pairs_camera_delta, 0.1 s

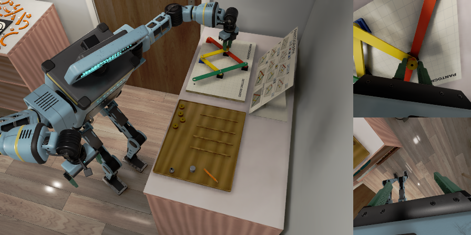R -334 206 1112, 4 59 80, -62 65 -44, 110. L 295 -413 1738, 4 59 80, 78 -52 35, 27. Base. Camera 1239, -4 -59 -80

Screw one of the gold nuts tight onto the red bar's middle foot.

R: position x=+0 y=+0 z=+0 | L: position x=+0 y=+0 z=+0 rotation rx=+1.1 ry=+16.0 rz=+21.7 grip=-5 | base forward=+0 left=+0 turn_left=+0.0
